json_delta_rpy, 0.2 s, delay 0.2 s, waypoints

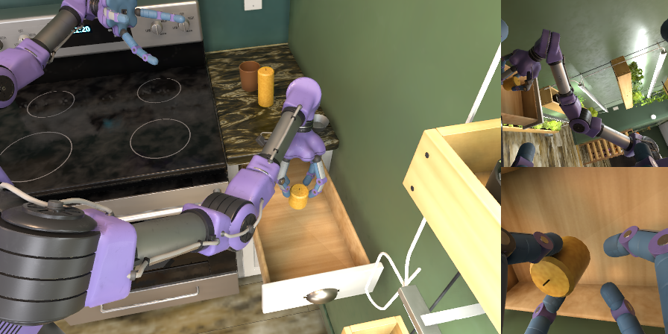R 625 -431 133, -29 -7 -96, 86 -46 -22, 67, tips 0 -45 178, 41 0 177, 0 41 177, -48 2 179. L 752 22 516, -17 -98 1, 36 -6 93, 195, tips 0 110 179, 110 0 179, 0 -110 179, -110 0 179. Camera -79 -553 941, 65 25 -72, 33 -94 -3

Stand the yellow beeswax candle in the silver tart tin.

{"right": {"position": {"x": 24.9, "y": -16.9, "z": 37.7}, "rotation": {"roll": -0.3, "pitch": -0.5, "yaw": 16.8}, "grip": 0.33, "thumb": {"thumb_x": 0.0, "thumb_y": 3.2, "thumb_z": -1.0}, "index": {"index_x": 1.9, "index_y": 0.0, "index_z": 0.5}, "middle": {"middle_x": 0.0, "middle_y": 1.0, "middle_z": 0.4}, "ring": {"ring_x": 6.2, "ring_y": -4.7, "ring_z": -1.8}}, "left": {"position": {"x": -0.5, "y": -0.1, "z": 0.1}, "rotation": {"roll": 0.6, "pitch": 0.0, "yaw": 0.0}, "middle": {"middle_x": 0.0, "middle_y": -0.1, "middle_z": 0.0}}}
